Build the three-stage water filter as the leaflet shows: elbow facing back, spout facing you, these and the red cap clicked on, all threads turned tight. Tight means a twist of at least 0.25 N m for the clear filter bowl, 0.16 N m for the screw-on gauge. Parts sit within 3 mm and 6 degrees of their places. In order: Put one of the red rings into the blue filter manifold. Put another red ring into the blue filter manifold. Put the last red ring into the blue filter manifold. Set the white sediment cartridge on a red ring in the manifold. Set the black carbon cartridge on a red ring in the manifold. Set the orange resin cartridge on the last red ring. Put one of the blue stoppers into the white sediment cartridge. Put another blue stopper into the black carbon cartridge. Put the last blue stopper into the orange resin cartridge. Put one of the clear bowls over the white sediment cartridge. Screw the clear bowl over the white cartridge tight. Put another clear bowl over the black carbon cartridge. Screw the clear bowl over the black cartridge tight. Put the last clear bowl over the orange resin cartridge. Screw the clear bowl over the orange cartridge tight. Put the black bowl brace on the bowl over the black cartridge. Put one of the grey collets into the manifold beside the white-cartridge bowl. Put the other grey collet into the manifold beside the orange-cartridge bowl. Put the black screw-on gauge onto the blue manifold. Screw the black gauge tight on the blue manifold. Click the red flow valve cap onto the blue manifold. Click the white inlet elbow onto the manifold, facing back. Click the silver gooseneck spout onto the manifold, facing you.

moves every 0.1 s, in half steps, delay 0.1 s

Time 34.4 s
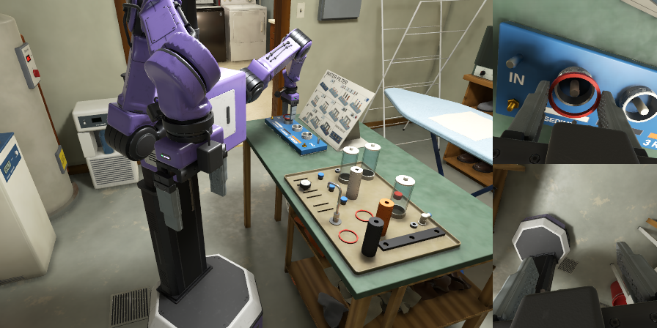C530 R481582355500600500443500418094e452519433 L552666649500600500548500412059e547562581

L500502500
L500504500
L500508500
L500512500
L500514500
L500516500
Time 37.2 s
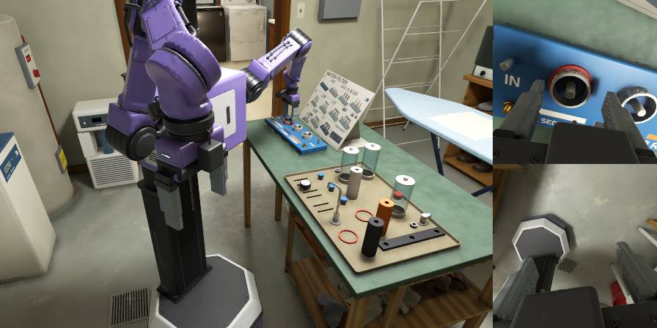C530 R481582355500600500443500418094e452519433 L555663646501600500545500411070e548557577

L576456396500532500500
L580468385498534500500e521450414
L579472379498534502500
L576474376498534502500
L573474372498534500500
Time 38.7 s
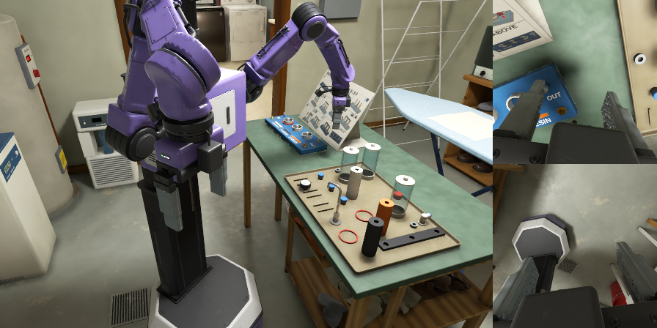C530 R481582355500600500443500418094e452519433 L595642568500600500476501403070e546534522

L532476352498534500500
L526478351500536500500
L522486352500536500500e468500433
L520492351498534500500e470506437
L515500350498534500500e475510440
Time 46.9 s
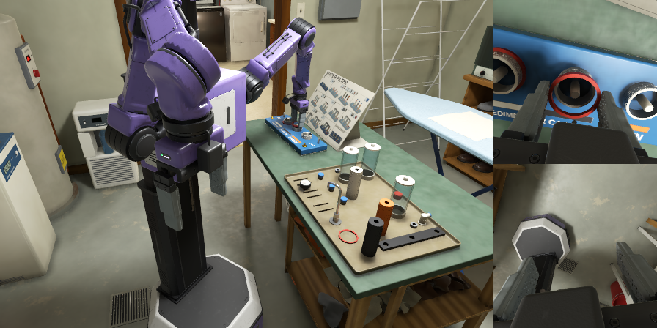C530 R481582355500600500443500418094e452519433 L561667627500600500541500409059e548551571

L500514500
L500516498
L500516498
L500514498
L500514500
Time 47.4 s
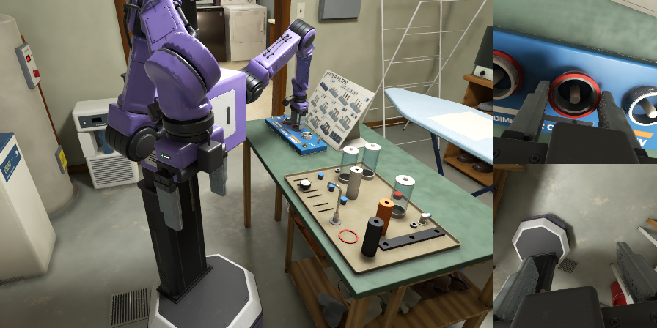C530 R481582355500600500443500418094e452519433 L561670627500600500540500409059e549553573

L500514500
L500514500
L500514500
L500512500
L500510500
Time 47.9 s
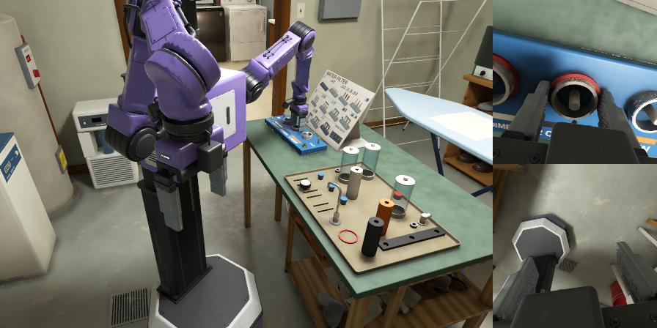C530 R481582355500600500443500418094e452519433 L561673627500600500541500409059e549554574

hold
hold
L500502500500500500511
hold
hold
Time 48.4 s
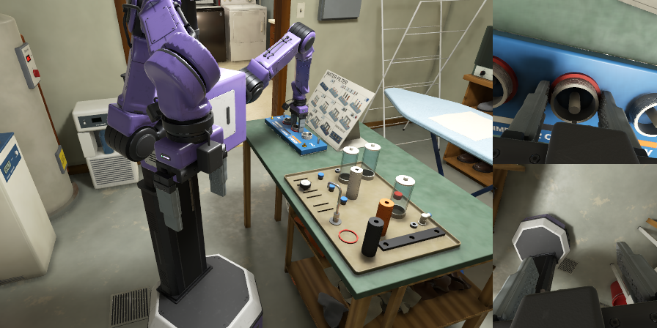C530 R481582355500600500443500418094e452519433 L561674627500600500540500409067e549555574

L502478498
L505440493500502500500
L515412476500506500500
L529404451500512500500
L543420424500518502500
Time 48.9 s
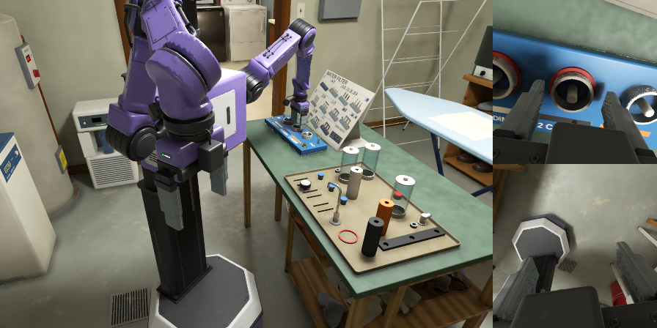C530 R481582355500600500443500418094e452519433 L562667626500600500540500408070e548550571

L555440403500524502500
L561458391498526502500
L562466385498528500500
L557466380498528500500e498466413
L554466376498528500500
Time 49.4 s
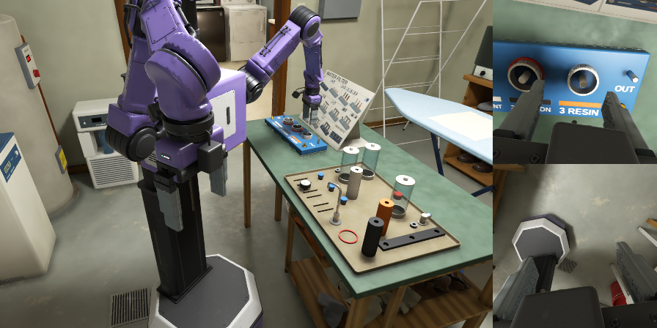C530 R481582355500600500443500418094e452519433 L573654607500600500525500403070e548539554

L551466373498526500500
L548468369500526500500
L546468368500528500500
L542468367500528500500
L537468366498528500500
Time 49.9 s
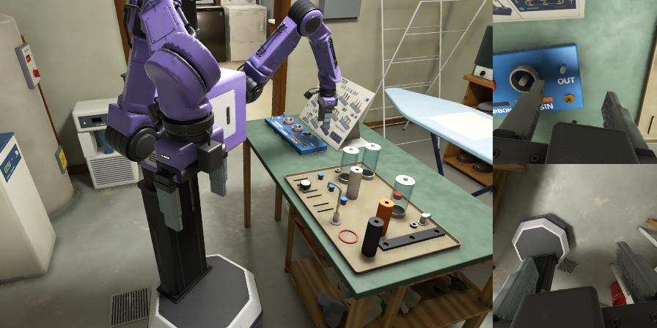C530 R481582355500600500443500418094e452519433 L584647581500600501505501400070e545532535

L533468364498528500500e467484419
L530468361498528500500
L528468359498526500500
L523474356498526500500
L519480355498528500500
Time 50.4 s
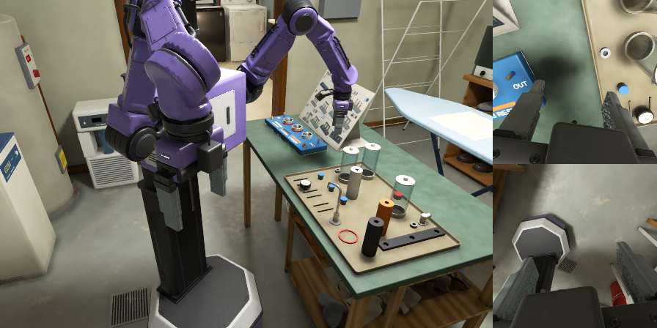C530 R481582355500600500443500418094e452519433 L591640553500600501485501401070e538529518

L514488354498528500500e465502438
L512492352498528500500e467506440
L506494352498528500500e467508441
L504494352498528498500e469508447
L497496351498528500500e472504463
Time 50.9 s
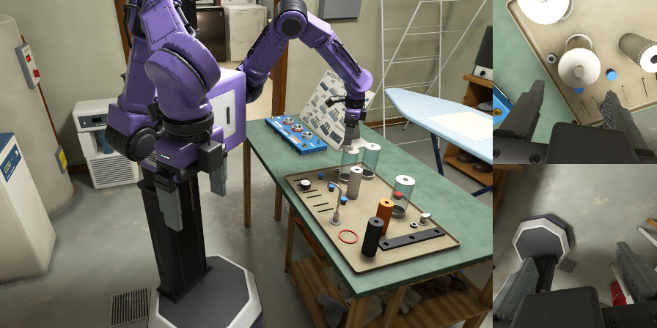C530 R481582355500600500443500418094e452519433 L594637522500600501466501406070e531530504

L494496352498528500500e477502476
L490496353498528500500e483498489
L486494354498528498500e489498496
L482494355498528498500e498498502
L476494356498528500500e502502502
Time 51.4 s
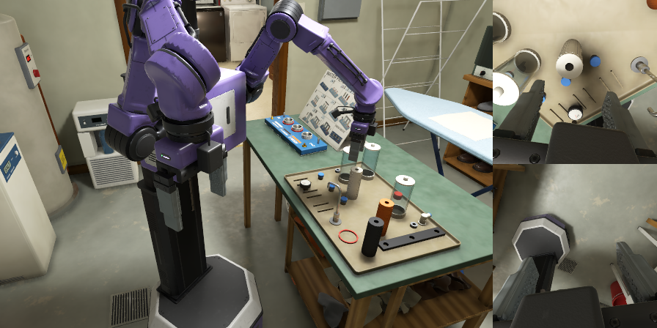C530 R481582355500600500443500418094e452519433 L592637492500600501448501415070e526530498

L472498359498528500500e509508496
L469508361498526500500e516514490
L468534378498524500500e524526479
L470570398498520500500e534542466
L475600419498518500500e543556462
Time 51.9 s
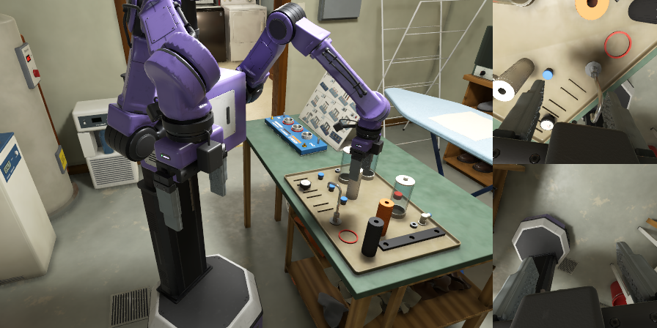C530 R481582355500600500443500418094e452519433 L586639461500600501431501427070e529535495

L477618431498514500500e546568458
L479622441498514498500e547572462
L480618445498512498500e543576462
L482602453498510498500
L484582462498508500500
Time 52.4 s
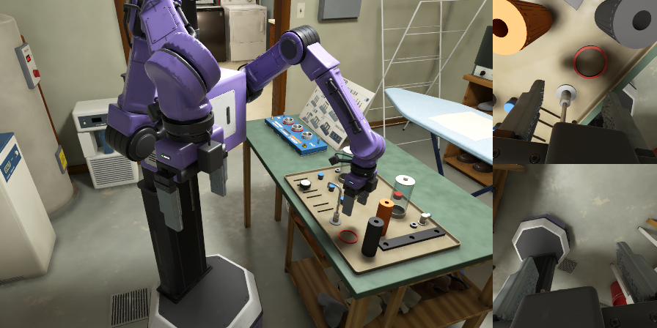C530 R481582355500600500443500418094e452519433 L581660448500600501424500435070e537546488

L491556477
L496530489
hold
hold
hold
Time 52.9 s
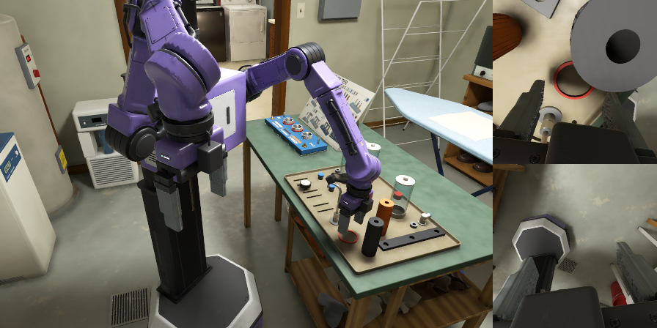C530 R481582355500600500443500418094e452519433 L579671443500600500422500437070e540555484

hold
L500526502e513516501
L500548502e522534497
L500558500e522540495
L500548500e515534493
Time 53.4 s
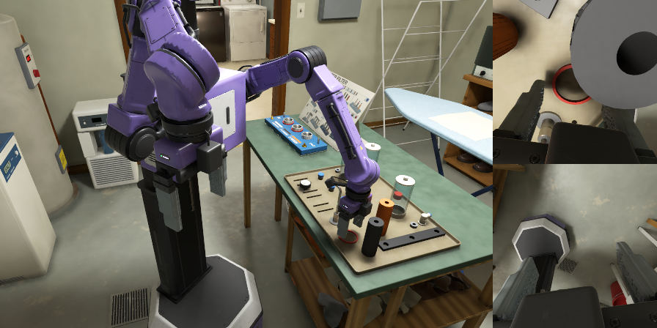C530 R481582355500600500443500418094e452519433 L579677443500600500422500437070e542559483

L500530500e507520494
Le504510497
hold
hold
hold
L500500500500500498460
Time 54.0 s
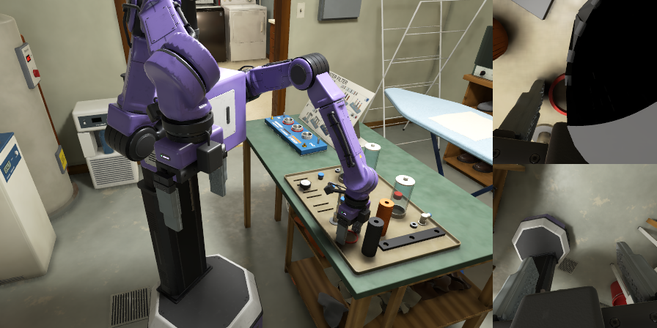C530 R481582355500600500443500418094e452519433 L579681443500600500422500437070e543562483

L500500500500500498460
L500500500500500500460
L500500500500500500490
L500494500500500500490
L503460505500500500490
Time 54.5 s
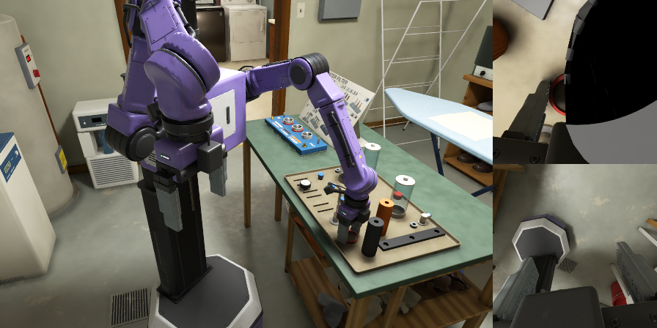C530 R481582355500600500443500418094e452519433 L579681443500600500422500437058e543561483

L504418511500498500500
L506382517
L505364522500496502500
L507358523500496502500
L510356527500494502500
